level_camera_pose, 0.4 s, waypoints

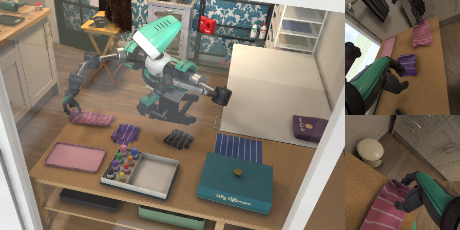R -481 1162 1558, 38 92 -8, -90 39 20, 50, tips 15 14 124, 24 79 125, 7 80 125, -10 40 66, -22 39 60. L -68 1072 1479, 0 100 1, 93 0 37, 19, tips 15 -30 124, 23 -63 125, 6 -64 125, -10 -40 66, -21 -39 59. Base. Camera 1993, 4 59 81, 100 -7 0
R380791640538592492410539520050t500500500i500500500m500500500r500500500l500500500 L483768620500600501593500537019t500500500i500500500m500500500r500500500l500500500 B500500500

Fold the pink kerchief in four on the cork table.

R379792640526596494406527520031t500509500i500491500m500491500r500500499l501500500 Li500499500l501500500
